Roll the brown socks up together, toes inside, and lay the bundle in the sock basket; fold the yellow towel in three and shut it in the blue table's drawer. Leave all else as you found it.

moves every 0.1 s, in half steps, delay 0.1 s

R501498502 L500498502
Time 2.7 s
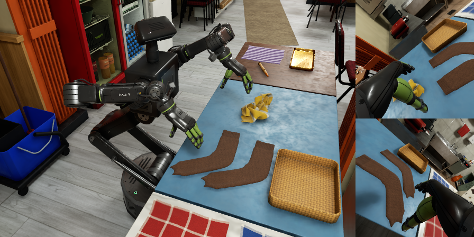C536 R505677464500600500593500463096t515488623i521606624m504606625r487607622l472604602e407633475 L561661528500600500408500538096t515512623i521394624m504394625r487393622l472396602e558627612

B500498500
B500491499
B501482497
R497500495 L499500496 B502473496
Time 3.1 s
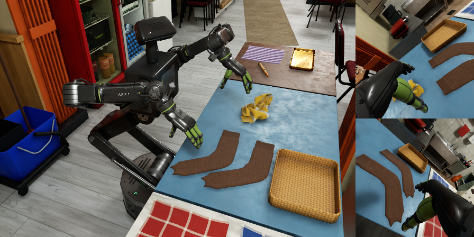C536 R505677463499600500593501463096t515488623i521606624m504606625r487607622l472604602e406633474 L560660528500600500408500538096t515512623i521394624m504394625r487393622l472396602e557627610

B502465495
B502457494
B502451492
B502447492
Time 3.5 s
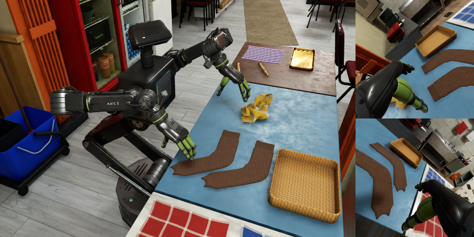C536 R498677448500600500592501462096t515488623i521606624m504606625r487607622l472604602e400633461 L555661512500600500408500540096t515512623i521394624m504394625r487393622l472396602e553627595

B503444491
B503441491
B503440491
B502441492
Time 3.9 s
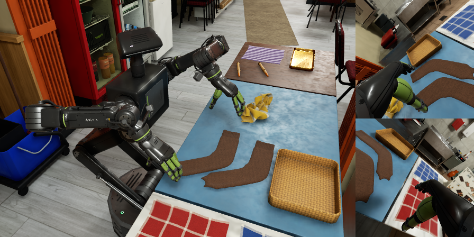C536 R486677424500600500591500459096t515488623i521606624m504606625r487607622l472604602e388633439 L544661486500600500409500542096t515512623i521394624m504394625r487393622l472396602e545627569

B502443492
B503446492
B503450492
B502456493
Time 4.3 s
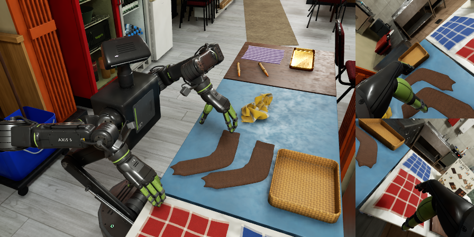C536 R472677397500600500590500457096t515488623i521606624m504606625r487607622l472604602e376633418 L532660458500600501411500545096t515512623i521394624m504394625r487393622l472396602e536627544

B502463494
B501471496
B501479497
B501488498
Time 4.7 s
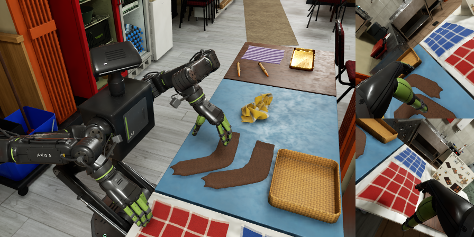C536 R464677382500600501589501455096t515488623i521606624m504606625r487607622l472604602e368633404 L525661442500600501411500546096t515512623i521394624m504394625r487393622l472396602e530628527

hold
hold
hold
hold
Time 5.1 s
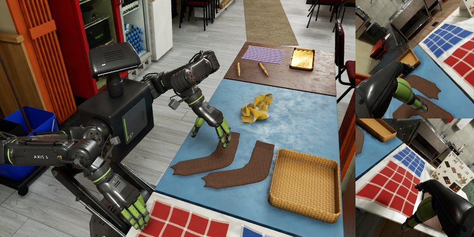C536 R463677381499600500589501455096t515488623i521606624m504606625r487607622l472604602e366633401 L525661441500600500411500546096t515512623i521394624m504394625r487393622l472396602e529628524

hold
hold
hold
hold
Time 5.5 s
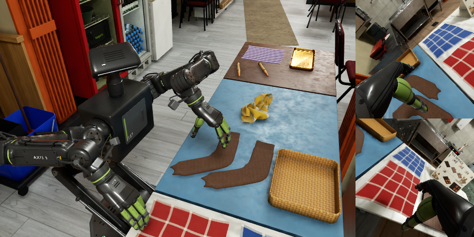C536 R463677381500600500589500455096t515488623i521606624m504606625r487607622l472604602e366633401 L524661440500600501411500546096t515512623i521394624m504394625r487393622l472396602e528627524

hold
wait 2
L500500502500500502500
L496504501500502506500
L492510500500502510500
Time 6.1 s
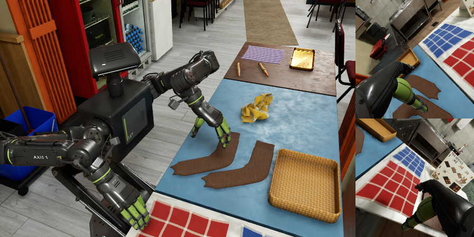C536 R463677381500600500589500455096t515488623i521606624m504606625r487607622l472604602e366633401 L524661440499600500411499546096t515512623i521394624m504394625r487393622l472396602e529628524

L488514499499502514500e503504503
L484516500499502520500e503502505
L479516501498504524500e507506506
L475520500497504528500e509512504
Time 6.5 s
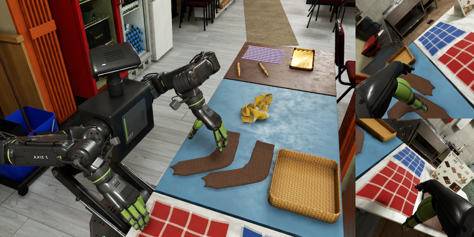C536 R463677381500600500589500455096t515488623i521606624m504606625r487607622l472604602e366633401 L521664440489599500413490548096t515512623i521394624m504394625r487393622l472396602e529629524

L469520499496504534500e511514505
L466520498496504540500e513516507
L462516497495502544500e513518507
L458510496494500548500e513520507
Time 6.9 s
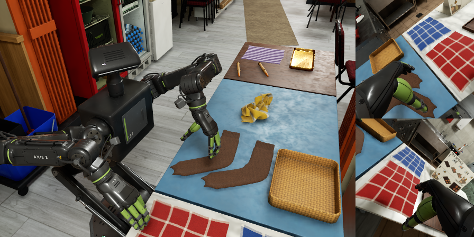C536 R463677381500600500589500455096t515488623i521606624m504606625r487607622l472604602e366633401 L513668439464593498419470551096t515512623i521394624m504394625r487393622l472396602e532632526

L454502495491500551500e514522510
L454494495490498555500e516524512
L456486493491494560500e517528515
L461476490490492564500e515526514
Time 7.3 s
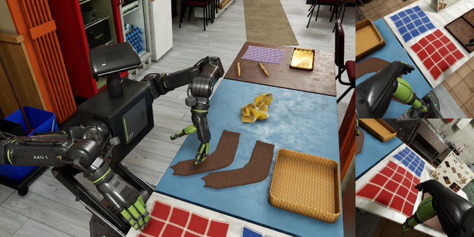C536 R463677381500600500589500455096t515488623i521606624m504606625r487607622l472604602e366633401 L503669437436577494433448553096t515512623i521394624m504394625r487393622l472396602e535637528

L470464488489488567500e516528517
L479454486488484571500e518532519
L492444483490480574500e516532518
L509438482491478576500e515532516
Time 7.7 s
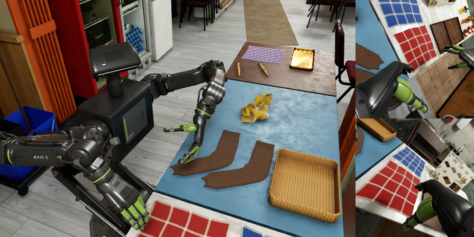C536 R463677381500600500589500455096t515488623i521606624m504606625r487607622l472604602e366633401 L494659434406530481465424554096t515512623i521394624m504394625r487393622l472396602e539643532

L530434479493474579500e514534518
L551434478495468579500e515538524
L574438477496464581500e513536522
L596446479497464584500e512540526
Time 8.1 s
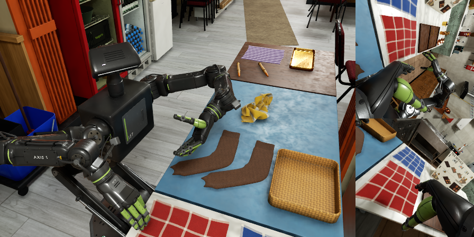C536 R463677381500600500589500455096t515488623i521606624m504606625r487607622l472604602e366633401 L500643428411474462501417556096t515512623i521394624m504394625r487393622l472396602e542650537

L618462482502462583500e511538523
L635480487506458584500e509538529
L648502492508456584500e508536527
L656528502512458585500e507540531
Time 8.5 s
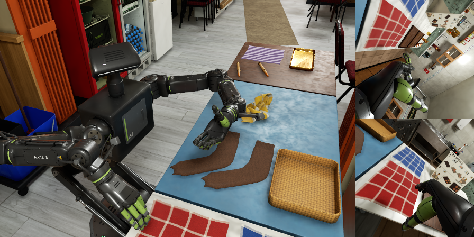C536 R463677381500600500589501455096t515488623i521606624m504606625r487607622l472604602e366633401 L526633423457431442534428560096t515512623i521394624m504394625r487393622l472396602e544658542

L658552511515458586500e505540528
L656576521517458587500e503538530
L647600529520460585500e503538528
L635616538520462583500e501530527
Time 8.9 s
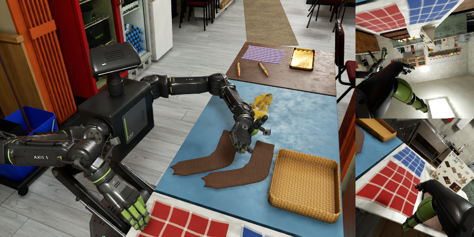C536 R463677381500600500589501455096t515488623i521606624m504606625r487607622l472604602e366633401 L563644424525432431554450568096t515512623i521394624m504394625r487393622l472396602e545666548

L624632550524462584500e499528529
L612634561526460585500
L603628575528458585500e497512528
L592614587531460582500e498492524
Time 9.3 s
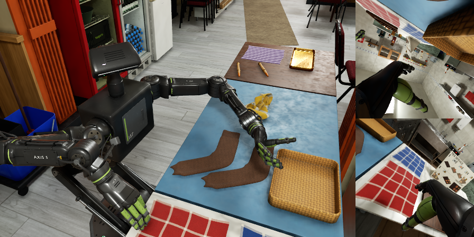C536 R463677381500600500589500455096t515488623i521606624m504606625r487607622l472604602e366633401 L593673434575477438557473578096t515512623i521394624m504394625r487393622l472396602e545673554

L574588593530462576500e499480520
L549570591528464571500e501480513
L533550591525466566500e500478515
Re500494502 L517538589521470563500e499476514
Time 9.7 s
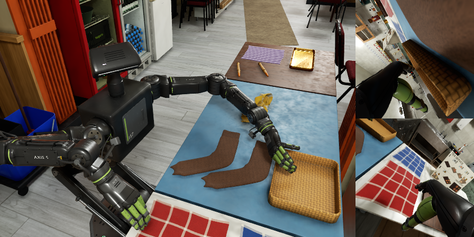C536 R463677381500600500589501455096t515488623i521606624m504606625r487607622l472604602e366634401 L609696452586531460546484587096t515512623i521394624m504394625r487393622l472396602e545670559

L502530583518472560500e497476514
L489522578514476557500e497478514
L480508571511480554500
L474502564510482552500
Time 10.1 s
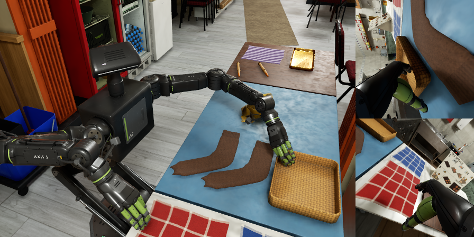C536 R463677381500600500589500455096t515488623i521606624m504606625r487607622l472604602e366633401 L610706473564575486531490594096t515512623i521394624m504394625r487393622l472396602e544665562

L469496556509486548500
L469490550508488543500e499480506
L468486544507490539500
L468484537504492534500
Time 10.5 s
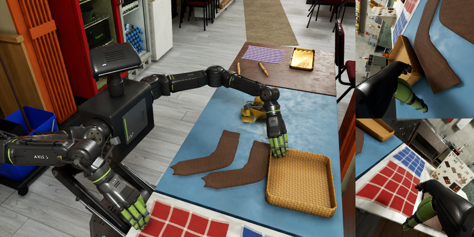C536 R463677381500600500589501455096t515488623i521606624m504606625r487607622l472604602e366633401 L602707486534594497523495597096t515512623i521394624m504394625r487393622l472396602e544662564

L469484531503496530500i501500500
L475482527502498525500
L478482523502496523500e497488503
L483484520501498519500
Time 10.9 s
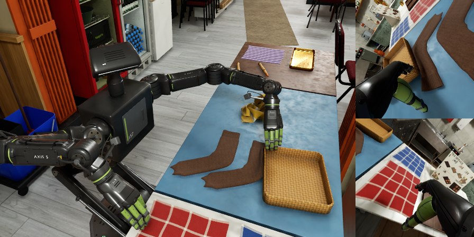C536 R463677381500600500589501455096t515488623i521606624m504606625r487607622l472604602e366633401 L595703493512599500520497598096t515512623i521394624m504394625r487393622l472396602e543661566

L486486515501500513500
L489490510500500508500
hold
L497498503500500502500
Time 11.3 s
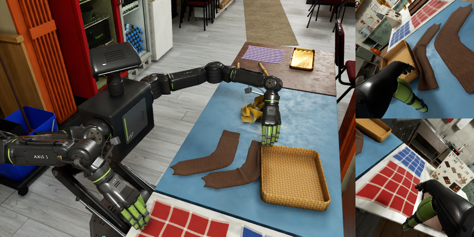C536 R463677381500600500589501455096t515488623i521606624m504606625r487607622l472604602e366633401 L592701496502600501519499598096t515512623i521394624m504393625r487393622l472396602e543659567

hold
hold
hold
Re499518487
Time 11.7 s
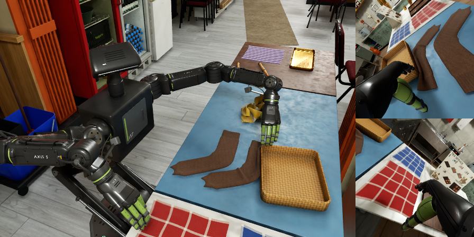C536 R463677381500600500589501455096t515488623i521606624m504606625r487607622l472604602e366633401 L591701496500600501519499598096t515512623i522394624m504393625r487393622l472396602e543659567

Re501542473
Re502556466
Re507560463 L500498500
R500500502e511558466
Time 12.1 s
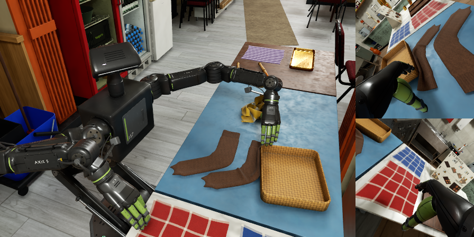C536 R463677381500600500589500455096t515488623i521606624m504606625r487607622l472604602e366641397 L591701496500600501519499598096t515512623i522394624m504393625r487393622l472396602e543659567

Re514556468
Re517552471
Re517546475
Re518542478
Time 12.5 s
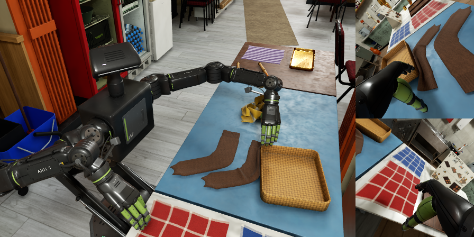C536 R463677381500600500589500455096t515488623i521606624m504606625r487607622l472604602e369653390 L591701496500600501519499598096t515512623i522394624m504393625r487393622l472396602e543659567

R500498502502500500500e517534482
Re516526485
Re511524488
R501498504t500506501i500494501m500493500r500493500l500495503 L500498502t500494501i499510501m500507500r500507500l500505503
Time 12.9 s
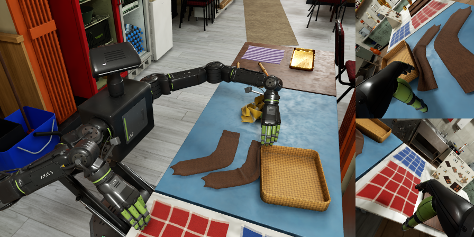C536 R463677381500600501589501455096t515488623i521606624m504606625r487607622l472604602e372660386 L591701496500600501519499598096t515512623i522394624m504393625r487393622l472396602e543659567

R513500514500496500500t500512501i500488501m500488500r500488500l500491505 L500494502t500489501i499516501m500512500r500512500l500509505
R528500528500492500500t500512501i500486501m500488500r500488500l500491504 L500490500t500486501i500514501m500512500r500512500l500509504
R550502546500486502500t500513500i500488500m500488500r500488500l501490504 L500484498t500487500i500512500m500501500r500512500l501510504
R569504561500482502500t500512500i500489500m500488500r500488500l501492503e603538452 L501480494500500498500t500488500i500512500m500495500r500512500l501508503
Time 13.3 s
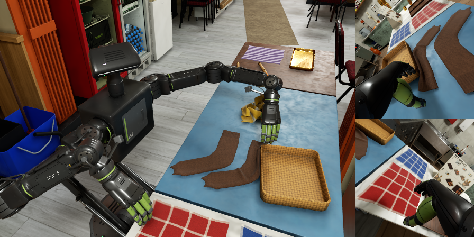C536 R466677384500600501590500457081t515499624i521594626m504596625r488596622l472596606e377664383 L591700496500600501519499598080t515502624i521408625m504404625r488404622l472404606e543659566

R579508569500480500500t500512500i500489500m500488500r500488500l500484502e616532457 L503482488498500491500t500488500i500511500m500495500r500512500l500516502e500490498
R580510574500480500500t500513500i500489500m500488500r500488500l500486501 L502488482497500487500t500487500i500512500r500512500l500514501e497490503
R580514576498480500500t500501500i500500499m500499500r500494500l500495500 L503494478497500481500t500489500i500505500r500512500l500510500
R580516574500478500500t501513498i500494499m500497499r500495500l500499499 L505494472494500476500t500492500i500505500r500505500
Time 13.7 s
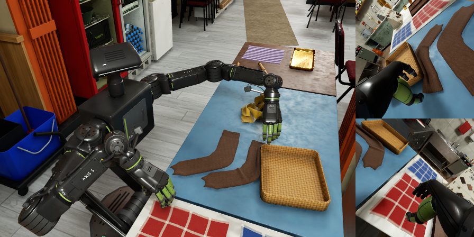C536 R482679398499600500596501471053t515513624i521580626m504581625r488581622l472579610e402671374 L592697493506600500520499598061t515487624i521422626m504400625r488419622l472421610e543657566

R578520573500478500500t500502500i500496500m500495500r500496500l500499500 L505498470492500473500t500498499i500503499m500504500r500496500l500494500
R578520573500480500500t500503500i500496500m500495500r500497500 L505500470492500473500t501484496i500512498m500509500r500495500l500495500
R578520573500480498500t499499501i500498501m500496501 L505502470494500476500t500499500i500501500m500511500r500504500l500503499
R578522573500478498500t501515497i500493499m500498499l500499500 L506506475495500478500m500512500r500505500l500503499
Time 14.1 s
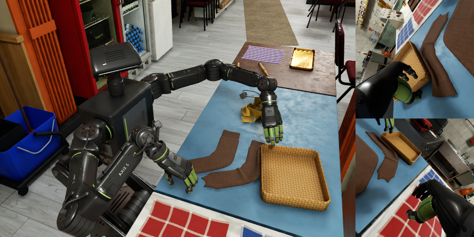C536 R502684416498600500599502488042t515518624i521575625m504576625r488575622l472578610e427675374 L595697485527596495519500598039t516473623i521432624m504406625r488420622l472418610e542657568

R577528571500480498500t500502500i500499500m500499500 L507514481496500483500m500512500r500505500l500503500
R576532568500480500500t500498500 L505522489499500489500m500512500r500502500l500502500
R574536568500480500500 L506528493m500512500
R574538568499480498500 L505530495t501489498i500506499m500501499
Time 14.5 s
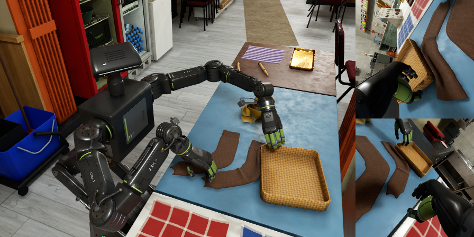C536 R519690431498600500600502504038t515522624i521574625m504575625r488575622l472577609e447678380 L597700481537593493519499598039t515478624i521428625m504421625r488426622l472424609e542658569

R571538563499482498500 L507528498t502474493i500514497m500503499
R564534557500484498500 L505526497t500496500i500502500m500502500
R547524543500488498500 L502518499t499511502i500494501m500505501
R527514525500492498500 L500512498t499519504
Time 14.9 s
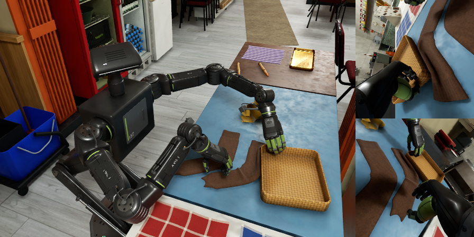C536 R532698444499600500599501516040t515520624i521574625m504575625r488575622l472577609e462683389 L599706481537593493519500598016t516462621i521437624m504425625r488427622l472425609e543661567

R510506511 Lt499510501
Lt500503500
R498498500500500500500
hold
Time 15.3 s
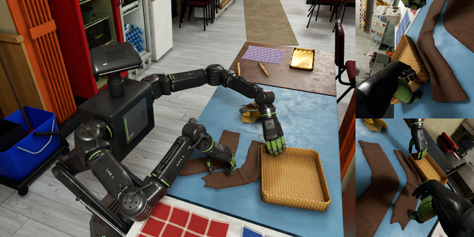C536 R536700447499600500598501520040t515520624i521574625m504575625r488575622l472577609e465684392 L599708481537593493519500598036t515479624i521428625m504428626r488427622l472425609e543662567

hold
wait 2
R497496497 L496496499
R495496497 L494494499
R496496499
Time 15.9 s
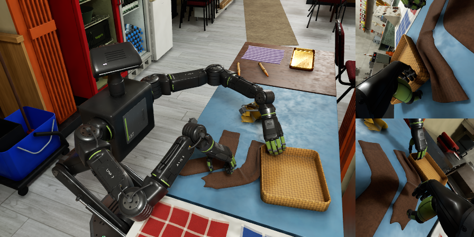C536 R536700447499600499598501520040t515520624i521574625m504575625r488575622l472577609e465684392 L599708481537593493519500598036t515479624i521428625m504428626r488427622l472425609e543662567

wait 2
Lt500499500i500501500m500502500r500502500l500501500
Lt500495500i500504500m500506500r500505500l500505500
Lr500505500l500505500
Lt500496500i500504500m500506500r500505500l500505500
